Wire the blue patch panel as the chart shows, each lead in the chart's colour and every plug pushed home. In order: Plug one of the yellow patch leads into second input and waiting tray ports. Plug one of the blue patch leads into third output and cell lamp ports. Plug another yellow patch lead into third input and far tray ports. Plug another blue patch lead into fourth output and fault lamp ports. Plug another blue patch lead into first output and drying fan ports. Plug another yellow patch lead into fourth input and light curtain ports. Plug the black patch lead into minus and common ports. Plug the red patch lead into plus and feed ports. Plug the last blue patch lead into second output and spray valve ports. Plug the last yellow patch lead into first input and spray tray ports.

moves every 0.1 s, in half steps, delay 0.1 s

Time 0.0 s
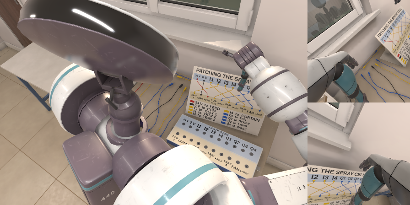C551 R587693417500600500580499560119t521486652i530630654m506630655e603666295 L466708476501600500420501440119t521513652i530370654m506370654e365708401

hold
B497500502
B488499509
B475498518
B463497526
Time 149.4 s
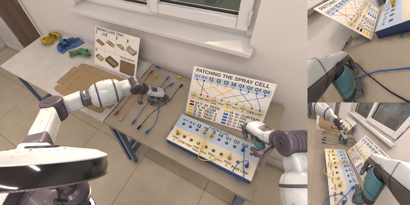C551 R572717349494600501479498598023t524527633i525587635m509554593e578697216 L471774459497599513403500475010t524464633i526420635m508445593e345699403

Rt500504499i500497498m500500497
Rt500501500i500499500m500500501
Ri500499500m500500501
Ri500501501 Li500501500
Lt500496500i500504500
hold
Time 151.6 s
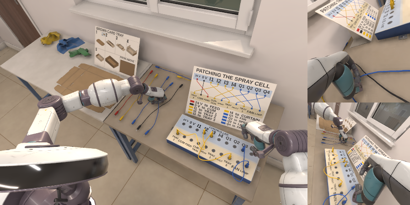C551 R572717349494600501479498598020t524530633i525586635m509554593e578697216 L470770457497599513403500475000t524452634i528435636m509446591e343697403

R492502504499502502500 L483440448496500499500m500500496e461470496
R486504509499504502500 L479436440e456464495
R477508515499506504500 L478430435496500499500m500500498
R467512521498508506500 L478426432493500500500t501496498i501504498m500499498
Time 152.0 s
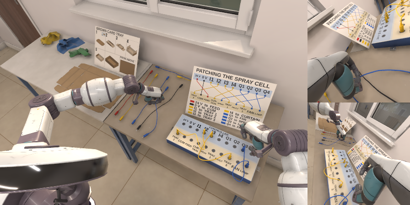C551 R570717350493600501481498598020t524530633i525586635m509554593e578699218 L466757444498599512403500475000t524452634i528435636m509446586e332690401

R456516530497510508500 L478420435491500499500m500499497
R446518537499512509500 L479416440491500499500t501495497m500500497
R437522543499516509500 L482410447491500499500i501504497m500500497
R431524544497516510500 L483406453491500499500m500499497e475458497
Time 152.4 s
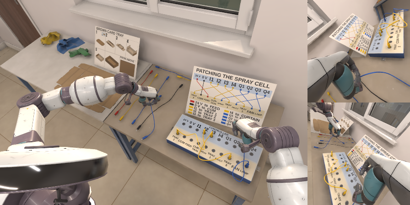C551 R561720356488599500488498599020t524530633i525586635m509554593e577703223 L462741432499600508403501475000t524452634i528435636m509445583e325685399

R434522543499516512500 L483402458491500499500m500499497e478456499
R440520538500514510500 L487398461490500497500
R452518532499512509500 L491400461488500499500
R462514525498510506500 L498402462490500500500m500500499
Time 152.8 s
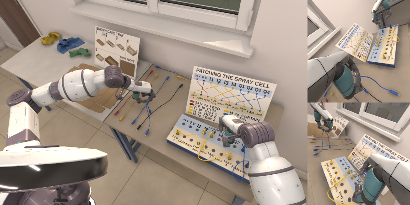C551 R547725365480598501500499600020t524530633i525586635m509554593e574711232 L458721422500600502403501475000t524452634i528435636m509444579e320677399

R473512517499506504500 L510412463490500500500
R482508511500504503500 L524420460490500497500
L541432458490500497500e541484525
L556444457491500499500i500504498
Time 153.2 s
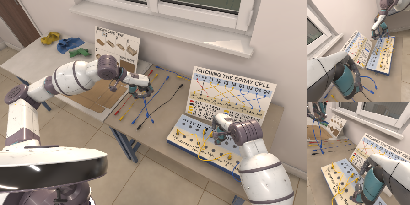C551 R540728369476597501505500600020t524530633i525586635m509554593e572715237 L461700412502600495403501474000t524452634i528435636m509444579e325671402

R500500500 L572456456491500499500t500497499i500503499m500500502
L585464455491500499500m500501504
L590468454491500499500m500501505e597500536
L593470454492500497500e598496532
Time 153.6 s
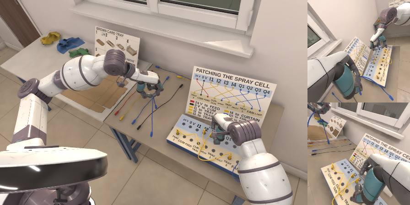C551 R540728369476597501505500600020t524530633i525586635m509554593e572715237 L477691402503599489403500475000t524452634i528435636m509445581e343671410

L594472452494500495500m500500502e600498526
L594472452492500497500e602498523
L594472452492500497500m500500501e603494518
L593474454492500497500
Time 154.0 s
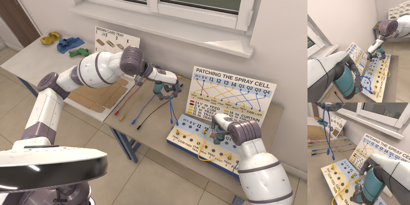C551 R540728369476597501505500600020t524530633i525586635m509554593e572715237 L497684392504598483403500475000t524452634i528435636m509445584e366670415

L586474456495500496500
L575476461495500496500
L561482468495498496500
L548486475497498498500
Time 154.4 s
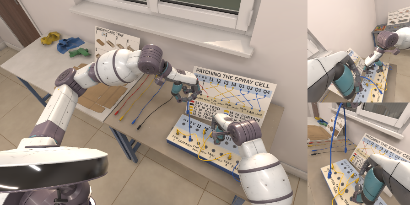C551 R540728369476597501505500600020t524530633i525586635m509554593e572715237 L515679382505597478403500475000t524452634i528435636m509445585e384669416

L535488483498500499500
L523492489498500499500
L512498494
Le499494502
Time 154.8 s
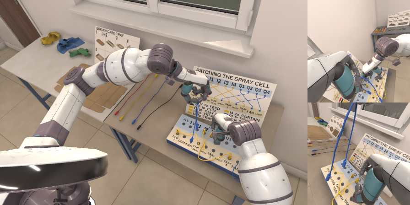C551 R540728369476597501505500600020t524530633i525586635m509554593e572715237 L522677379506597477403500474000t524452634i528435636m509445585e390669416

hold
hold
hold
hold
